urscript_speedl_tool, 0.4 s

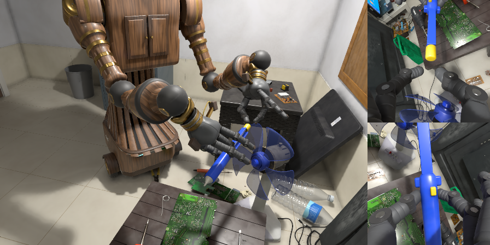R 129 429 559, 64 76 12, 67 -48 -56, 18, tips 0 -18 144, 23 78 145, 0 18 146, -23 77 145. L 240 400 713, -20 64 -74, -69 44 57, 16, tips 0 19 145, 23 -103 129, 0 -15 147, -23 -103 129. Camera 685, 1 51 86, 100 -3 0

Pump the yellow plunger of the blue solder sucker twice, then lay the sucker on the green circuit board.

speedl(in_tool([0.000, 0.000, 0.000, 0.00, 0.00, 0.00]), a=5) # right
rq_move(248) # right
set_thumb([0.000, 0.000, 0.000]) # right
set_index([0.000, 0.000, 0.000]) # right
set_middle([0.000, 0.000, 0.000]) # right
set_ring([0.000, 0.000, 0.000]) # right
speedl(in_tool([0.002, 0.001, 0.008, 0.02, 0.02, 0.01]), a=5) # left
rq_move(255) # left
set_thumb([0.000, -0.010, -0.004]) # left
set_index([0.000, 0.000, 0.000]) # left
set_middle([0.000, 0.016, -0.005]) # left
set_ring([0.000, 0.000, 0.000]) # left
